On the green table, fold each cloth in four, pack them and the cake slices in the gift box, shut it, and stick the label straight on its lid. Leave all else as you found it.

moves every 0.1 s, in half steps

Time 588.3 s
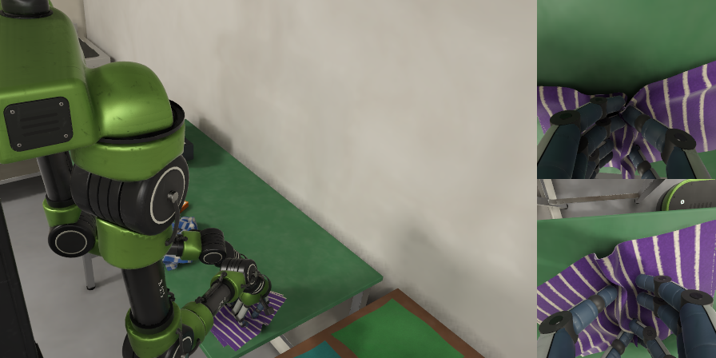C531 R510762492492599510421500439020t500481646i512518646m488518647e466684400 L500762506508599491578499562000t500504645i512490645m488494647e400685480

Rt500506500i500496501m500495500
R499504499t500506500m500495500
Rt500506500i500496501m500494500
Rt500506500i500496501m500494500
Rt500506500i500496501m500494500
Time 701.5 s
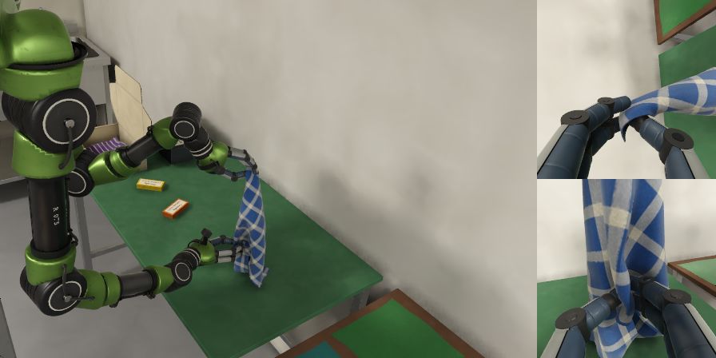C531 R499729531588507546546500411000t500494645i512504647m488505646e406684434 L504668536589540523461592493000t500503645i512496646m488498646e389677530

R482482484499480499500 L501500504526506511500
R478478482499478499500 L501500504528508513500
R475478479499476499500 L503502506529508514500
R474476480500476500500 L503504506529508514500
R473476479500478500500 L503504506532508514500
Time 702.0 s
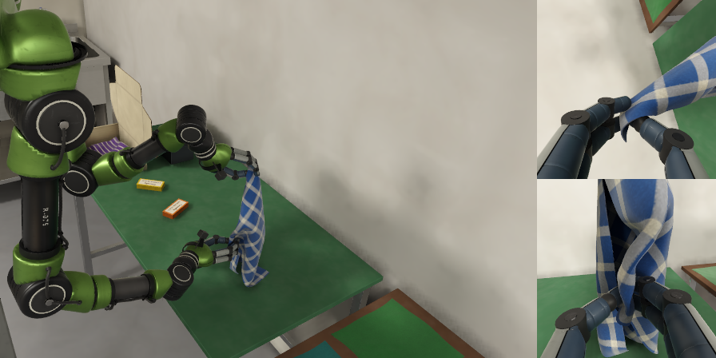C531 R495725527580507560560500420000t500494645i512504647m488505646e400683432 L505669537586543527452587515000t500503645i512497646m488498647e392675528

R471476480496482504500 L501504507530510516500
R471474480493486507500 L503506506529510517500
R470474479490488509500 L504506507527510518500
R468472480490490512500 L504508507526510520500
R466472480488490514500 L505508509526510520500
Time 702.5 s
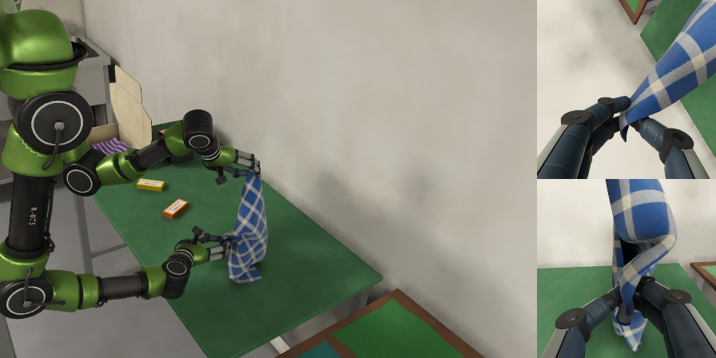C531 R488720523572516567568500427000t500494645i512504647m488505646e392681429 L506671538582548530444574536000t500503645i512496646m488497647e395673527

R464470481488492514500 L505508509525510518500
R466470480487492512500 L505510509527512518500
R465468483488492514500m500478488 L505510509525512518500
R468468483492496518500 L505510509525512518500
R468468483495502524500 L505512509520512516500
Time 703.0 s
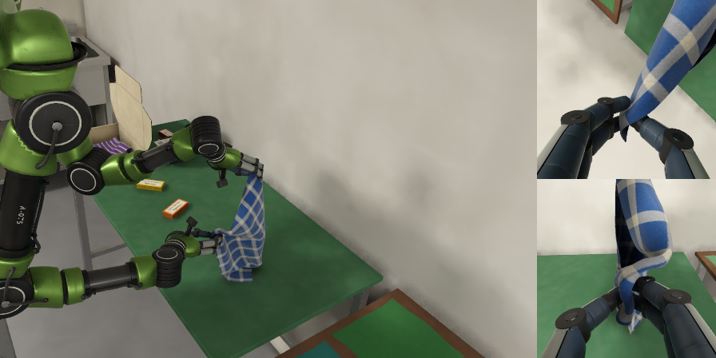C531 R481714519566529569571502430000t500495645i512504647m488505646e385679426 L508673540578553532438558553000t500503645i512496647m488497647e399671526

R470466484499506528500 L507514510519512518500
R470466484499508531500 L508514509516512518500
R470464484500510533500 L508512512516510518500
R471464486500510533500 L507514510516510518500
R472464487500510533500 L507514510516512518500
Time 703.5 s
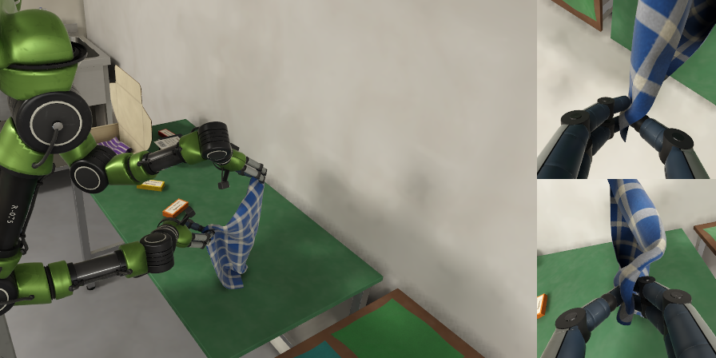C531 R476707515562545564565517426000t500495645i512504647m488505646e379676422 L510677543573559533437543565000t500502645i512495647m488497647e401669525

R472466487500508533500 L508514509516512518500
R474466489499506531500 L507516510513512518500
R474468489496502531500 L507516510511512517500
R475466488492498529500 L505520512505512517500
R476466489490494531500 L505520512501514516500
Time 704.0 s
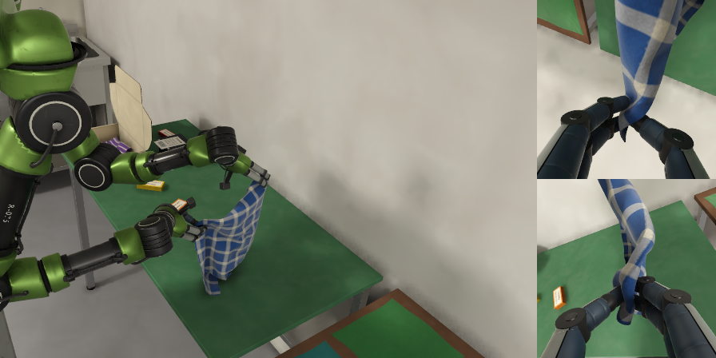C531 R470701513551560561557529423000t500495645i512504647m488505646e377675421 L512681545568566531438529573000t500502645i512495647m488497647e404668525

R478466491487492531500 L505520512496514517500
R479470492487490531500 L505520509496514517500
R482474492489492526500 L504518507497512514500
R486480494491494519500 L501514504497508511500
R492488497494496511500 L499508501498506507500
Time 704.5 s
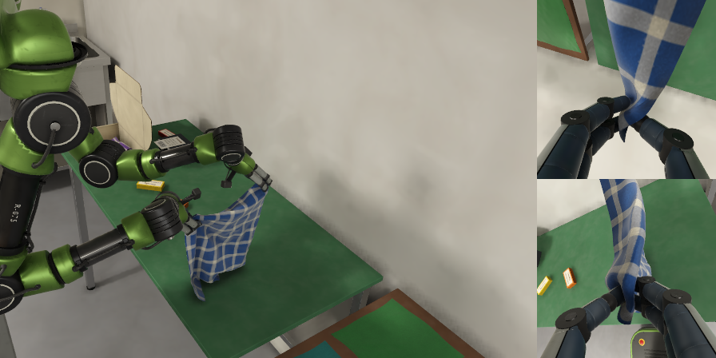C531 R467696511535573558556534424000t500495645i512504647m488505646e380677426 L514685546563574524442525578000t500502645i512495647m488497647e406666527

hold
hold
hold
R496498501
hold
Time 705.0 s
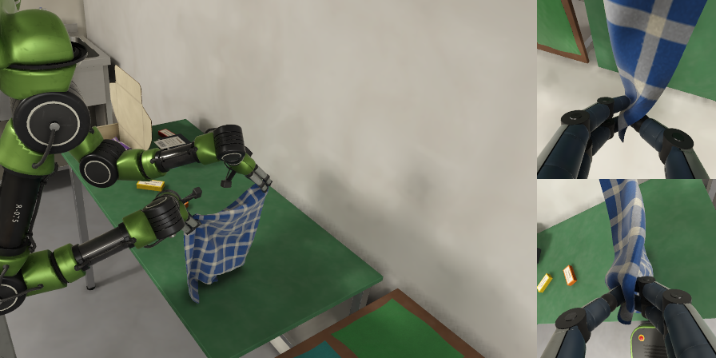C531 R466695511534574558556534424000t500495645i512504647m488505646e382678427 L514685546563574523443524578000t500502645i512495647m488497647e407666528

hold
hold
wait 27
R493500504499500501500 L493500507499500501500
R488502511497498503500 L487502512496500501500
R484508518497498506500 L481506520493502501500
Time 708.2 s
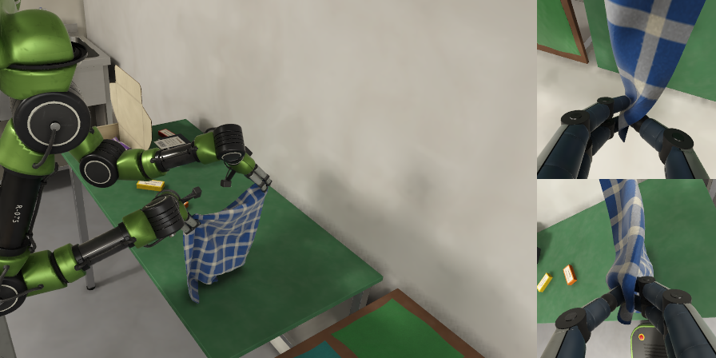C531 R466696511533575557556534424000t500495645i512504647m488505646e382678426 L513686547562575523442524578000t500502645i512495647m488497647e406666528

R479514525495496507500 L476510527493502501500
R476518527494498505500 L473514530493502501500
R475520529494496505500 L472516531493502501500
R476522527494498505500t500528482 L473518530491502502500
R478522526494498505500 L475518531491502502500
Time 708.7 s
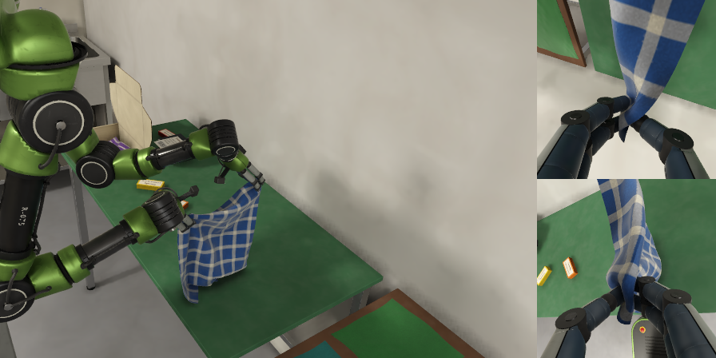C531 R462700517529578555556533424000t500495645i512504647m488505646e386679424 L508689552562577518443528577000t500502645i512495647m488497647e402669532

R478524526494498505500 L476520530491502502500
R478526526493496507500 L476522530491502502500
R479526525491496505500 L476522527489504502500
R481526523491496505500 L477524529489504502500
R481528523493498504500 L476526527489502502500
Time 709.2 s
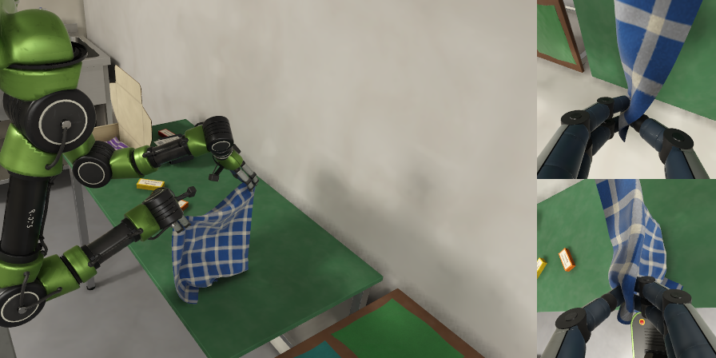C531 R458705522524582551556531423000t500495645i512504647m488505646e391680422 L504694558561579510444533576000t500502645i512495647m488497647e398672535

R481528523493498504500 L476526527491502502500
R481528523494498505500 L478526526491502502500
R482528522494498505500 L478526526491502502500
R482528522494498505500 L479528525491502502500
R482530522493496504500 L480528526491502502500
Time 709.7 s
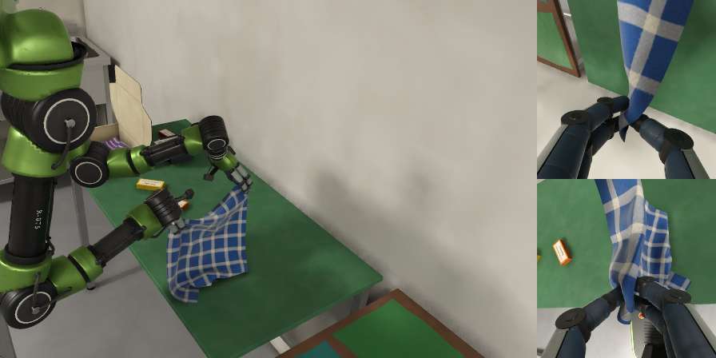C531 R454712527521586547556529423000t500495645i512504647m488505646e396681422 L499700564559580504445537575000t500502645i512495647m488497647e394674539

R482530522493496504500 L480528526491504502500
R482528522493498504500 L479528527491504502500
R482528522493498504500 L478528526491504502500
R482528522493498504500 L478526526490502501500
R482528522493498504500 L479526525490502501500
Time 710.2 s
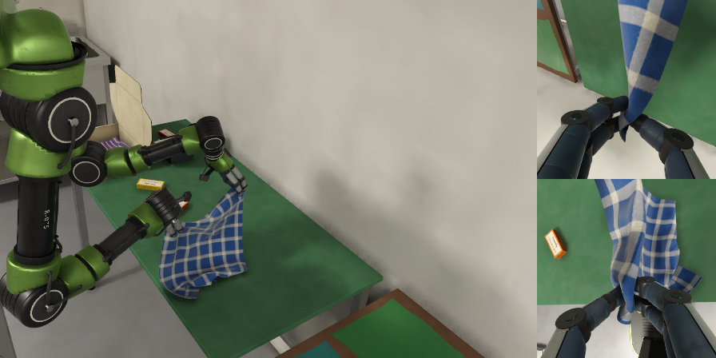C531 R451718532517589543557526422000t500495645i512504647m488505646e400682424 L496706569558581497446541574000t500502645i512495647m488497647e391675541

R482528522493498504500 L479526525490502501500
R482528525493498504500 L479528525491504502500
R482528525491498502500 L478528526493504501500
R481528523491498502500 L478526526493504501500
R481528523491498502500 L478526526490502501500
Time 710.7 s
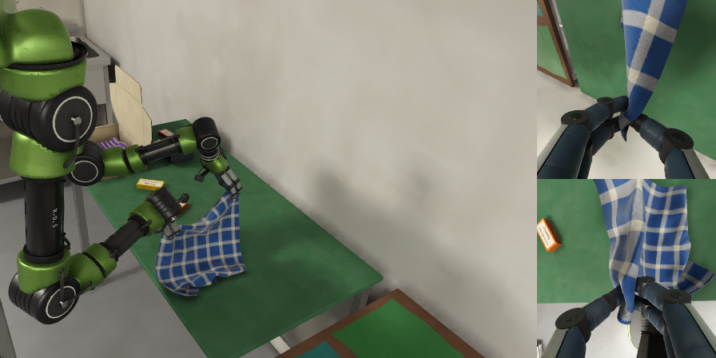C531 R447725536515592537557523421000t500495645i512504647m488504646e404683428 L491712575557582491447545572000t500502645i512495647m488498647e387677544

R481526523491498502500 L479526525490502501500
R481528523490498501500 L479528525490502501500
R482528525490498501500 L478528523491504502500
R481528523489498502500 L479528525490504501500
R481526523490498504500 L479528525490504501500
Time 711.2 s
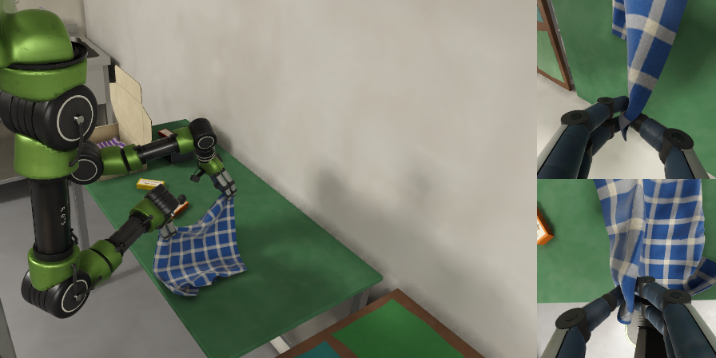C531 R443731542513594531558518421000t500495645i512504647m488504646e409684433 L487718580556581484448549570000t500502645i512495647m488498647e385677547

R481524523490498504500 L478528526490504501500
R481524523491498502500 L479526525490504501500
R482522522490498501500 L479526525493504501500
R482522522490500501500 L479526525493504501500
R482520522492500500500 L480526526493502501500
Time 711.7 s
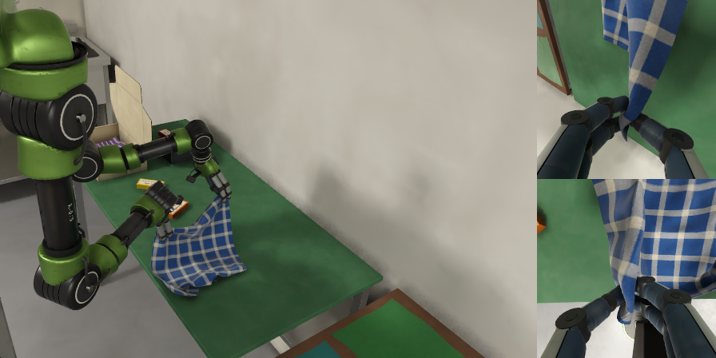C531 R440736546511596525559514420000t500495645i512504647m488504646e412685439 L484724585555581477450553568000t500502645i512495647m488498647e384677549

R482522522492500500500 L480526526493502501500
R481520523493500501500 L480526526493502501500
R481520523492500500500 L480528526493504501500
R482518522490498501500 L480526526493504498500
R485514519 L482522522494502500500
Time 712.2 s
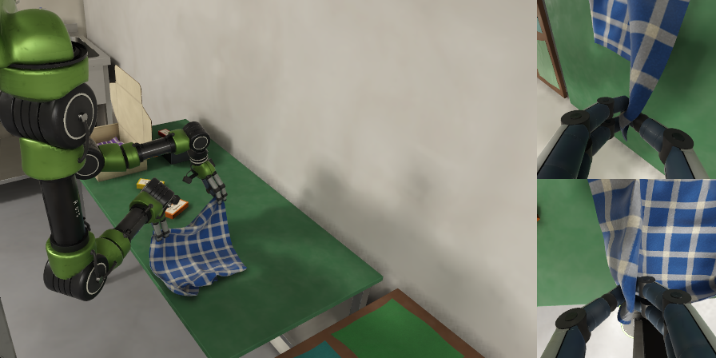C531 R436741551511598518559508419000t500495645i512504647m488504646e414685445 L479730591554579471451557566000t500502645i512495647m488498647e383677552

R488510514493500501500 L485516516494502500500
L491510508
R497500503
hold
hold
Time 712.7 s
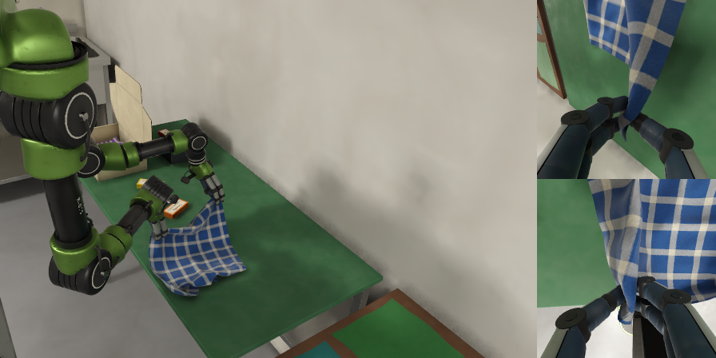C531 R435742553511598514559505419000t500495645i512504647m488505646e415685448 L478733593553578468452559565000t500502645i512495647m488498647e383677554

hold
hold
R499500499
L500498497
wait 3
R496502504 L494502503
R492506510500498503500 L491506508
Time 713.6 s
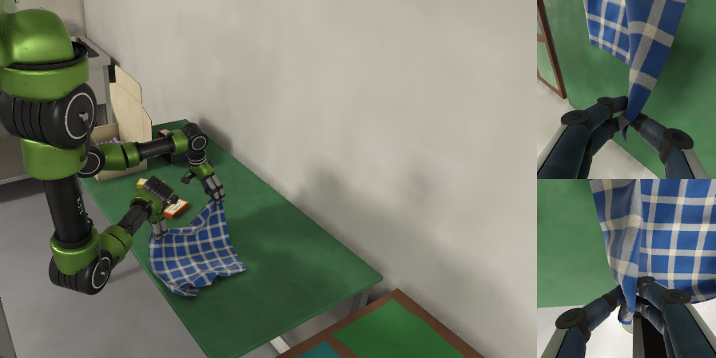C531 R435743554511598514559505419000t500495645i512504647m488504646e415685448 L478733593553579469452559565000t500502645i512495647m488498647e383677554

R488510519500498506500 L486510518
R485514528 L483514523
R482516530501500507500 L480516529
R480516534501500507500 L479516530
R479514533500500508500 L476514530
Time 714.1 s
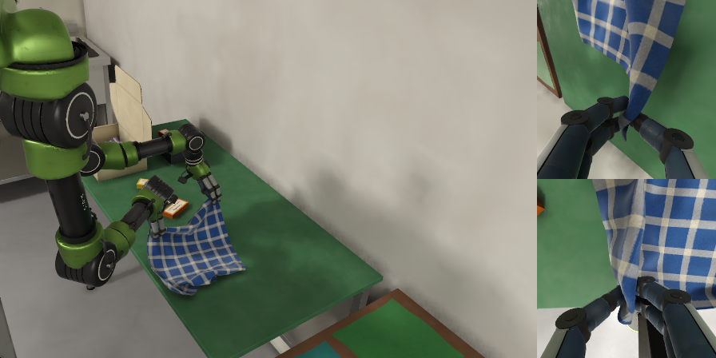C531 R431746560506599514559508420000t500495645i512504647m488504646e416684454 L474736599553578468452559565000t500502645i512495647m488498647e382677555

R480510534498500507500 L477512532
R479508533498498507500 L477510532499500501500
R479508533498498507500 L479510530499502501500
R483514526498498507500 L482516525
R491520519497500508500 L488522516
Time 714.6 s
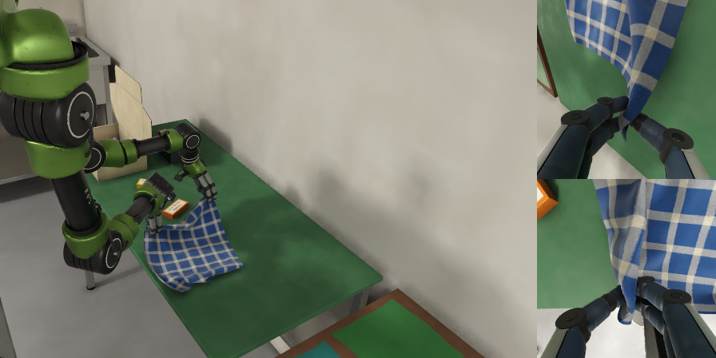C531 R427749567501599513559510420000t500495645i512504647m488504646e418683462 L470740606553578467452559565000t500502645i512495647m488498647e382676558

R497530506495500507500 L494530505500500503500
R504534496494500505500 L502532496
R511536485491500502500 L506530486500502503500
R515532481490500501500 L511526479
R517530477487500498500 L514522477
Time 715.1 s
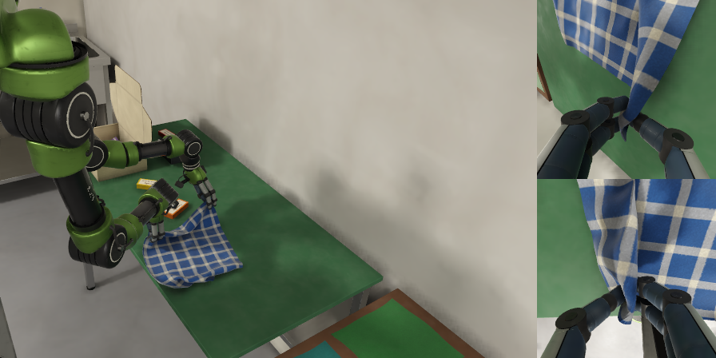C531 R429756566498600507559507420000t500495645i512504647m488504646e419682466 L471746604551579466452559565000t500502645i512495647m488498647e383675559

R517528477489500497500 L515518475
R515522478489500497500 L514514479
R512516481492500497500 L509508483
R508508488 L506504489499500501500
hold
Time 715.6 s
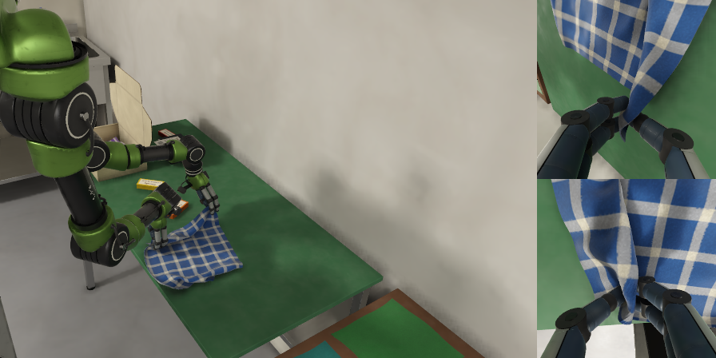C531 R432760562500600501559500419000t500495645i512504647m488504646e420682467 L473749601551579466452559565000t500502645i512495647m488498647e385675559

hold
hold
hold
hold
hold
R500500497
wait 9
R499500496
hold
R499502499
R499502499
hold
